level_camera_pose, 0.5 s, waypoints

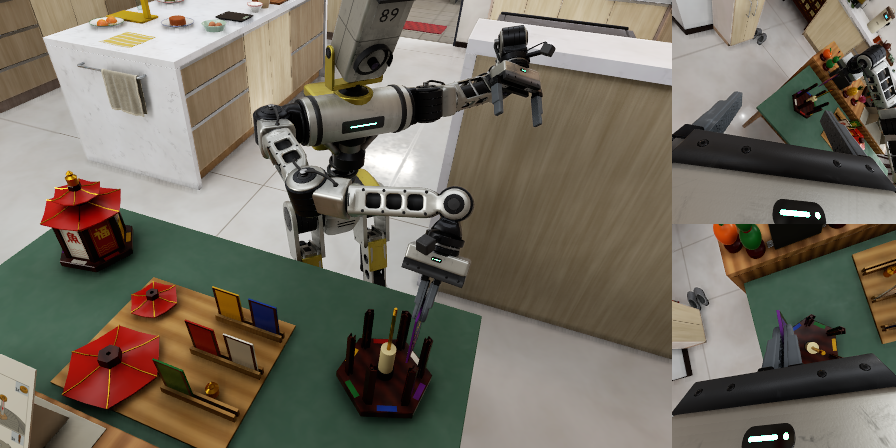R 174 639 530, -25 82 -51, -90 -1 43, 3. L 447 457 984, -2 59 -81, -92 -32 -21, 110. Base. Camera 953, 2 63 77, 100 -3 0
R544660383475582449410499543003 L612614496498559419408468479110 B500500500

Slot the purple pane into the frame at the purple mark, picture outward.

R550666386470582451415500552000 L612614496498559419407468479110
